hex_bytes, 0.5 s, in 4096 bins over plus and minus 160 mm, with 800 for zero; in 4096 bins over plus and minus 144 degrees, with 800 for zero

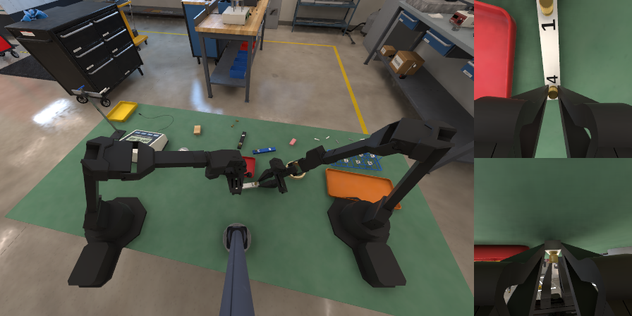R 101 641 312, -82 57 -12, 15 1 -99, 19. L -4 628 296, -1 100 1, 3 1 -100, 11. Head 0 55. Camera 1508, 0 82 57, 100 0 0

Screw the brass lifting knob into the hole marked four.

800800800800800800DC6800800800800800962E98800800
